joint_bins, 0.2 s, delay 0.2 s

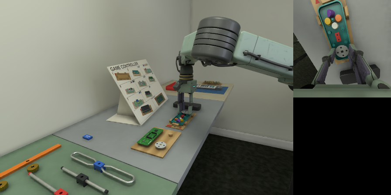R joints -24 108 93 117 75 79 -141, 585 -244 40, 0 0 -100, 77 -64 0, 37. Torso joints 616. Base. Camera 657 561 342, 14 -95 -28, -99 -13 -4

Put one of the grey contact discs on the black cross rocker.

128 128 128 128 128 128 128 110 128 128 128 128
